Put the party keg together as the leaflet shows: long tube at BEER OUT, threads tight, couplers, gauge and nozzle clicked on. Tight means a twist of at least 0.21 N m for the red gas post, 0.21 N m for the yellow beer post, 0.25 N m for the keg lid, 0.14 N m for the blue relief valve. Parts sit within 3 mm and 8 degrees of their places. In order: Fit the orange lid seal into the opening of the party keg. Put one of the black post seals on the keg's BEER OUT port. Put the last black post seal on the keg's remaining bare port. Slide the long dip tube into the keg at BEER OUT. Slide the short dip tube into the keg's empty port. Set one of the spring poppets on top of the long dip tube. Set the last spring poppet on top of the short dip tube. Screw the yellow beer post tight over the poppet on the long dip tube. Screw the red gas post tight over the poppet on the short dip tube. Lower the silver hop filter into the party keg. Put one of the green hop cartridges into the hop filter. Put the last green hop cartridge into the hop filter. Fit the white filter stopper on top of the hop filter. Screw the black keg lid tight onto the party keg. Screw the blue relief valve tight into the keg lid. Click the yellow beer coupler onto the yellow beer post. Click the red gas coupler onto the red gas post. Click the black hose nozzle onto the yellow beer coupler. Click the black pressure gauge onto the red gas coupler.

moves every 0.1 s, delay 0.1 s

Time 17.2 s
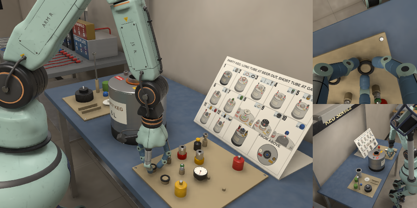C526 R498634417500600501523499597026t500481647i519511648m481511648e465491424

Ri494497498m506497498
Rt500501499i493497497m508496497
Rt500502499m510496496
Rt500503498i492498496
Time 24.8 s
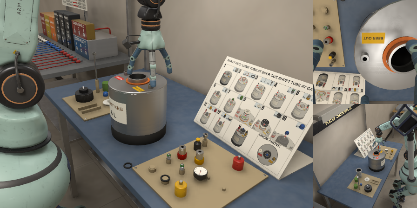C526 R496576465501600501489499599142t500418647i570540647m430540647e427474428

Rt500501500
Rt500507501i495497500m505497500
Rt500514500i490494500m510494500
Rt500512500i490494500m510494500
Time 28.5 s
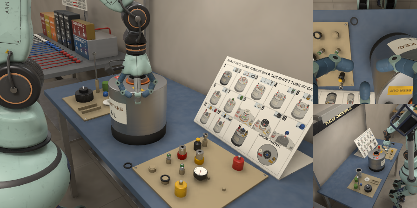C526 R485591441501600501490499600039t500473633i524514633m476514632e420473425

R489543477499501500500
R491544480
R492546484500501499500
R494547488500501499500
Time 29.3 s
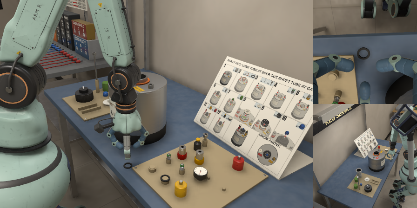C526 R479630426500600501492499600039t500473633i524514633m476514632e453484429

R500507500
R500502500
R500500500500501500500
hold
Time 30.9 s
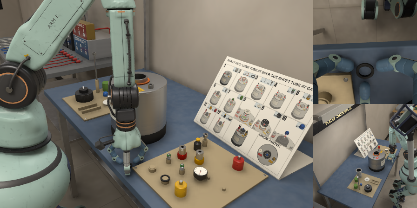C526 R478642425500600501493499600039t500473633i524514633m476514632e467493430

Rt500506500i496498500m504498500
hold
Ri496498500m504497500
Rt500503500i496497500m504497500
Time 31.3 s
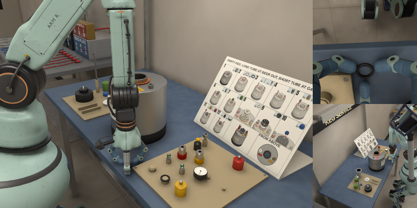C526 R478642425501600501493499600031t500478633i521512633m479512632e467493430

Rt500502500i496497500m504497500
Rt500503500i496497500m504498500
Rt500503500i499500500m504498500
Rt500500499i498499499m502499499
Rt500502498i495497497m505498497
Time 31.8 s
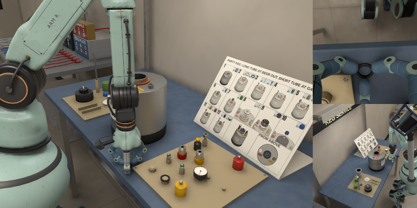C526 R478642425501600501493499600024t500480633i518510633m483510633e467493430

hold
Rm504498497
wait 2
R500498500
R500496500
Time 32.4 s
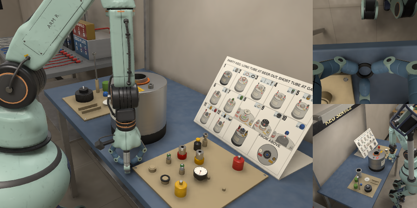C526 R478642425501600501493499600024t500480632i517510632m483509632e467493430

R500494500t500500499i497499498m502499498
R500492500m502499499
R500492500
R500493500i498499499
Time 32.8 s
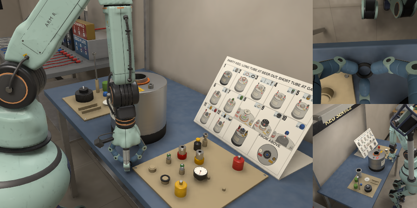C526 R478639425501600501493499600023t500480632i517509632m483509632e464491430

R501492500t500501500
R501492500m503499499
R500493500
R500494500
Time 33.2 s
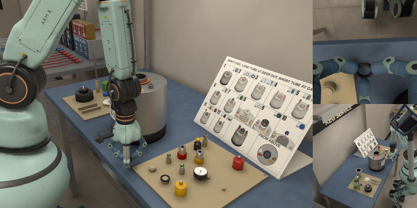C526 R478636425501600501493499600023t500479632i517509632m483509632e460488429

R500497500
hold
hold
R500494501
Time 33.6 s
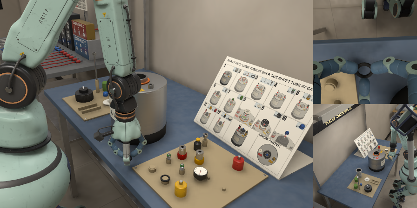C526 R478634425501600501493499600023t500479632i517509632m483509632e458487429

R501485501
R501472503
R501461505
R503454509500499500500m503499498
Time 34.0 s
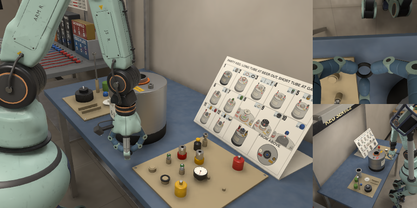C526 R479627426501600501493499600023t500479632i517509632m483509632e450482428

R506451513t500502499i497499498m503498498
R509452518500499501500t500503499i495498498m504497498
R511454523500499501500
R513456528499499502500i496498498
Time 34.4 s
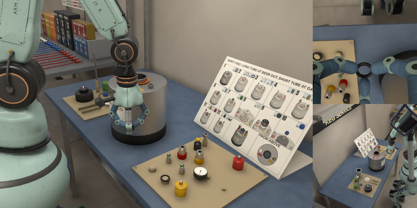C526 R481606431501600501492499600023t500479632i517509632m483509632e428474426

R514459531499498503500
R517464535499498504500
R518468538497499506500
R519473542496499507500
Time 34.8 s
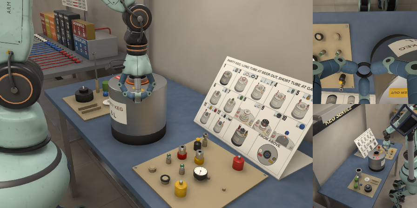C526 R487588444498600498490502599022t500480633i516509632m483508632e421473425

R520480543496499507500
R517493537498499506500
R512505528499500504500
R506512515
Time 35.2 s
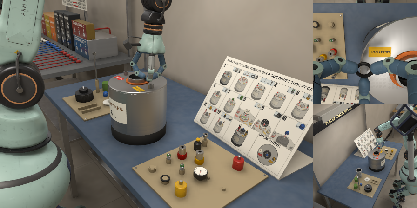C526 R494579461490599491488507599022t500480633i516509632m483508632e433476431

R502513506i497497499m504499498
R500508501i498498499m503499498
hold
hold
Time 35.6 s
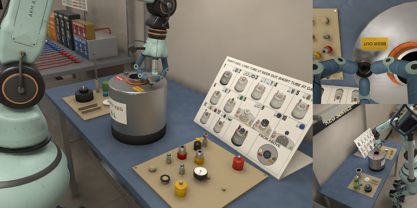C526 R495583465488599491488508599023t500480633i517509633m484509632e437478434

R500500501499500501500
R500501502498499502500
R501502502
R500503501499500500500
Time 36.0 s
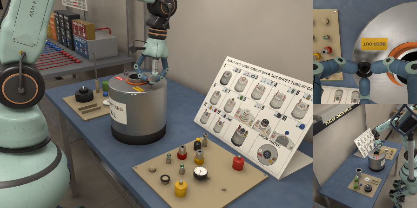C526 R495584465487599490488509599023t500480633i517509633m484509632e438478435

hold
R499502500
R499501499
hold
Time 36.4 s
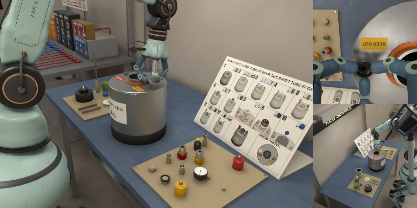C526 R495585465487598489488510599023t500480633i517509633m484509632e439479435

R499501499
hold
R499501499501500500500
R499502499501500499500i497497497m503497499
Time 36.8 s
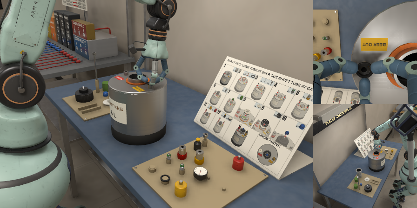C526 R495585465487599489488510599023t500480633i517509633m484509632e439479435

R499502499502500497500t500503498i496496497
R499502499503500496500
R499502499
hold
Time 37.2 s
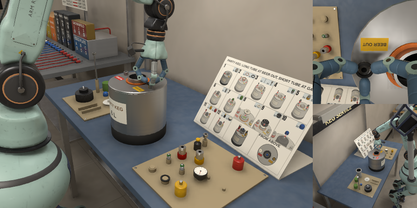C526 R495585465491599492488507599023t500480632i517509633m484509632e436478434

hold
R499500500
R499498500
R500497500
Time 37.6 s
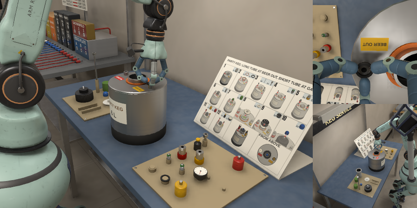C526 R495585465491599492488506599023t500479632i517509633m483509632e436477433

R500496499
R500497500
hold
hold
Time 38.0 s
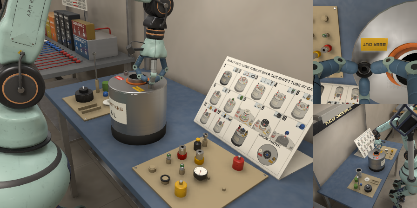C526 R495583465491599492488506599023t500479632i517509633m483509633e435477433

hold
R502500500500500502500
R503501501500501505500
R502502501
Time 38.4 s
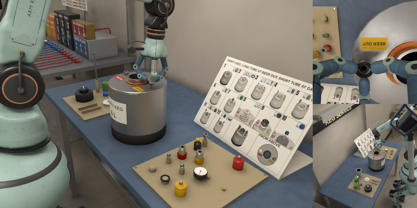C526 R495583465489599492488506599023t500479632i517509633m483509633e436477433

R501503500499500502500
hold
R499501500
R499501499
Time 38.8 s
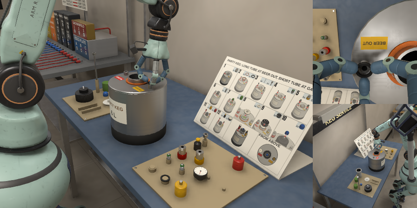C526 R496584465486599492488507599023t500479632i517509633m483509633e439479435

R498501499
hold
hold
R500501499501500499500
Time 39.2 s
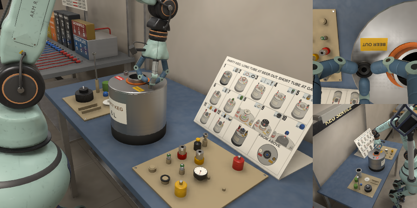C526 R495585465486599492488507599023t500479632i517509633m483509633e439478435

R500502499502500498500
R499502500502500497500
R499502500502500496500
R500501500502500497500
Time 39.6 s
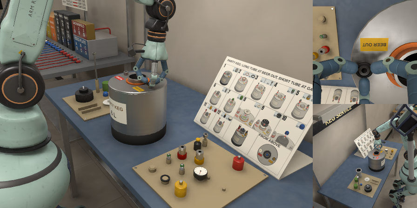C526 R495585465489599494489505599023t500479632i517509633m483509633e437478434

hold
hold
R500502500502500497500
R499504499504500494500
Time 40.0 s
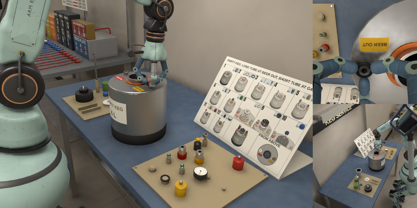C526 R495586465492600496489503599023t500479632i517509633m483509633e436477433

R499505499504500494500
R500506499503500496500t500503499m504497497
hold
R500501500
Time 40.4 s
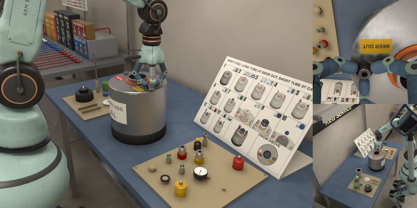C526 R495588465499600501489499599023t500479633i517509633m483508633e433476431

hold
hold
Rt500502499i498498499m502498499
Rt500500499i500499500m501500500
Rt500498500i502501500m498501500
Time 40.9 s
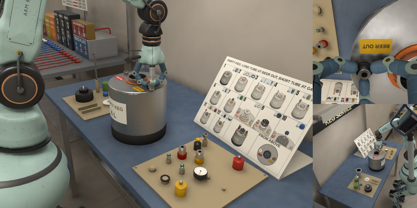C526 R495588465499600501489499599023t500479633i517508633m483508632e433476431

Rt500495500i504502500m496502500
Rt500494500i506504500m494504500
Rt500496500
Ri503503500
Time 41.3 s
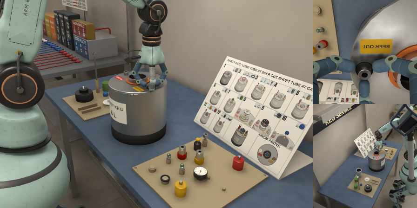C526 R495588465499600501489499599033t500474633i521511633m479511632e433476431

Ri501502500
hold
Rt500501500m500501500
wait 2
R500495500
R500489500
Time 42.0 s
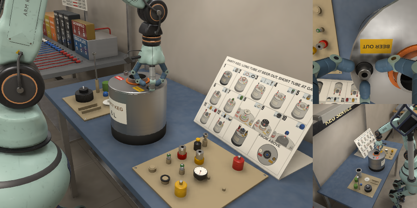C526 R495588465499600501489499599036t500474633i523513633m478513633e433476431

R500481500
R500476500
R500473500
R500473500
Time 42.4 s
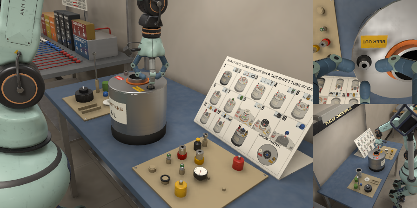C526 R495580465499600501489499599036t500474633i523513633m477513633e429475429

R501479500
R501487500
R500493500
hold
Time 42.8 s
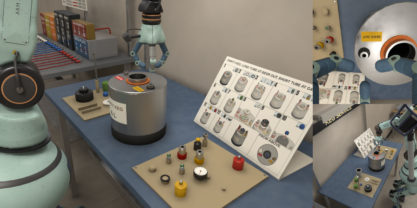C526 R495571465499600501489499599036t500474633i523513633m477513633e426474427

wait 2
Rt500498502i502501502m498501502
Rt500486510i512507510m488507510
Rt500471515i529517516m470517516
Rt500458512i539523512m460523512
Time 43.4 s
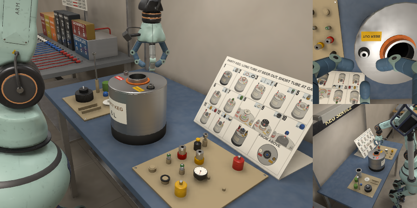C526 R495571465499600501489499599044t500470636i526515636m474515636e425474427

Rt500459504i535520504m465520504
Rt500473499i522513498m478513498
Rt500487498
hold
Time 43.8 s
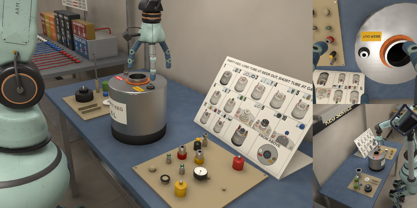C526 R495571465499600501489499599140t500422648i568539648m433539648e425474427

hold
R501498494t500512500i490494500m510494500
R503498486
R505503473500501499500t500511499i491495499m509495499
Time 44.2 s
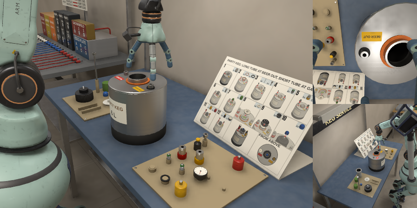C526 R495570464499600501489499599142t500421647i569540647m431540647e425474427

R508510461500503499500t500506499i492495499m508495499
R509517454500507499500t500505500i491495500m509494500
R509522452499512499500t500505500i490494500m510494500
R509525452499517499500t500506500i490494500m511494500
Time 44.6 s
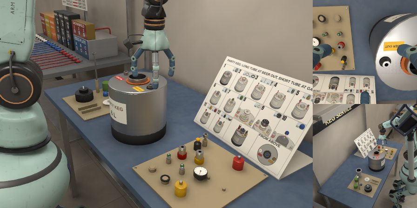C526 R499574449500600502494498600114t500434647i556532647m444532647e424473426

R509527453499520500500t500507500i490494500m510494500
R508530455499522500500t500508500i490494500m510494500
R508532457499523500500t500508500i490494500m510494500
R508536459499523500500t500508500i490494500m510494500
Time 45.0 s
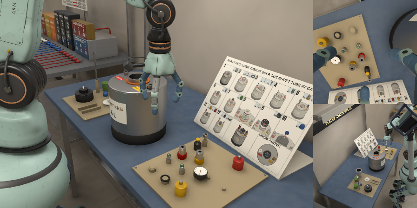C526 R503586428500600502522498597090t500442647i544525647m456525647e431475426

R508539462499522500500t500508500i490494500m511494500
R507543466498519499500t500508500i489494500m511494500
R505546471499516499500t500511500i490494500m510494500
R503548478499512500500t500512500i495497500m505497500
